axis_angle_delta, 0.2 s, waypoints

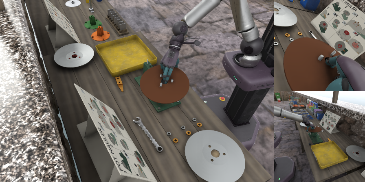R 551 84 891, -3 12 -99, 68 73 7, 78, tips 17 7 110, 14 114 120, 4 86 111, -10 41 61, -21 40 56. Base. Camera 916 858 1674, -16 -66 -73, -98 22 1

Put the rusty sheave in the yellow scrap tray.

position: 0.5 0.0 3.8; rotation: 0.77 -0.58 -0.28 6.3; gripper: 6.3; thumb: -0.1 1.2 -0.3; index: 0.1 -1.6 0.6; middle: 0.2 -4.2 -3.7; ring: 0.0 0.0 0.1; little: 0.0 0.0 0.0
base: 0.0 0.0 0.0
